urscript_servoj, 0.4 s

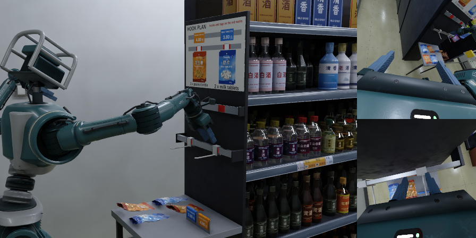R joints 107 41 -96 79 82 -72 -141, 644 -253 342, 54 0 -84, 0 -100 0, 44. L joints 107 133 -53 112 -39 91 -11, 184 466 485, 76 -43 -49, -32 -90 29, 110. Torso joints 385. Base. Camera -232 -1504 649, 50 85 -15, 86 -50 0
servoj([1.8755, 0.7231, -1.6778, 1.3763, 1.4281, -1.2550, -2.4552]) # right
rq_move(152) # right
servoj([1.8633, 2.3228, -0.9239, 1.9496, -0.6837, 1.5873, -0.1846]) # left
rq_move(0) # left
set_torso([0.385])
set_base([0.000, 0.000, 0.0000])

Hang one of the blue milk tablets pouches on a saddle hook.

servoj([1.9297, 0.6008, -1.6797, 1.4294, 1.4229, -1.3092, -2.2822]) # right
servoj([1.8658, 2.3254, -0.9286, 1.9524, -0.6847, 1.5858, -0.1869]) # left
set_torso([0.387])
